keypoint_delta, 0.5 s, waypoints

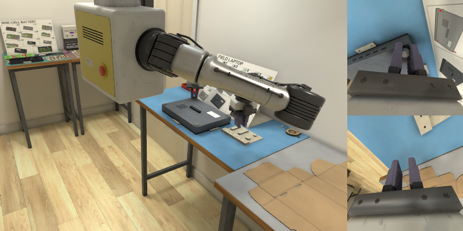R 289 498 976, 0 100 0, 97 0 24, 16. L 137 567 1438, 0 100 0, 100 0 -2, 14. Base. Camera 624, 1 44 90, 100 -3 0

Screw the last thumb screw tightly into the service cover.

R500500500 L500500499509500500489500501 B500500500
